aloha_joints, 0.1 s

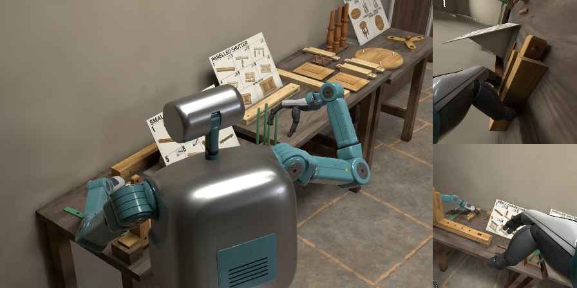R joints 8 61 48 114 106 -97 7, 363 -400 352, -1 47 -88, 93 33 16, 74, tips 15 2 124, 22 91 125, 4 91 126. L joints 46 17 -35 65 48 -33 -54, 678 141 27, 54 7 -84, -48 85 -24, 51, tips 15 -14 124, 21 -79 125, 4 -81 125. Torso joints 272. Base. Camera -1162 591 1387, 77 -37 -52, -44 -90 0
[0.795, 0.298, -0.614, 1.134, 0.842, -0.574, -0.943, 0.53, 0.015, -0.014, 0.124, 0.021, -0.079, 0.125, 0.004, -0.081, 0.125, 0.136, 1.057, 0.840, 1.982, 1.851, -1.694, 0.122, 0.77, 0.015, 0.002, 0.124, 0.022, 0.091, 0.125, 0.004, 0.091, 0.126, 0.272, 0.000, 0.000, 0.000]

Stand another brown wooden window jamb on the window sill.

[0.795, 0.303, -0.611, 1.152, 0.836, -0.585, -0.932, 0.37, 0.017, -0.045, 0.117, 0.020, -0.058, 0.121, 0.004, -0.070, 0.122, 0.136, 1.057, 0.840, 1.982, 1.851, -1.694, 0.122, 0.77, 0.015, 0.002, 0.124, 0.022, 0.091, 0.125, 0.004, 0.091, 0.126, 0.272, 0.000, 0.000, 0.000]
